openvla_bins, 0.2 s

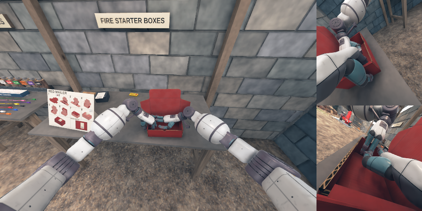R 54 186 874, -28 71 64, -94 -35 -1, 72, tips 72 110 87, 39 194 91, 7 211 87. L -73 186 812, -1 79 62, -100 -4 4, 4, tips 21 -46 151, 30 -71 153, 7 -71 152. Base. Camera 1457, 0 -79 -62

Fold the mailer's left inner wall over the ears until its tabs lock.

128 128 128 128 128 128 125 127 128 129 129 129 127 128 129 127 128 128 128 128 128 128 0 128 130 129 128 126 129 128 127 128 128 128 128
